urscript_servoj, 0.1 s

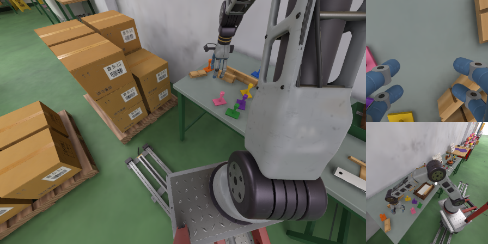R joints 14 34 97 -1 49 -2, 858 -140 106, 0 -1 -100, 98 -20 0, 64, tips 18 -40 147, 18 40 147, -18 40 147, -18 -40 147. Torso joints 381. Base. Camera 292 175 519, 54 -12 -83, -21 -98 0
servoj([0.2394, 0.5906, 1.6844, -0.0097, 0.8633, -0.0344])
rq_move(126)
set_thumb([0.018, -0.040, 0.147])
set_index([0.018, 0.040, 0.147])
set_middle([-0.018, 0.040, 0.147])
set_ring([-0.018, -0.040, 0.147])
set_torso([0.381])
set_base([0.000, 0.000, 0.0000])

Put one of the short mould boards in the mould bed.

servoj([0.1834, 0.6928, 1.5254, -0.0089, 0.9112, -0.0840])
rq_move(125)
set_base([0.000, 0.000, -0.0001])
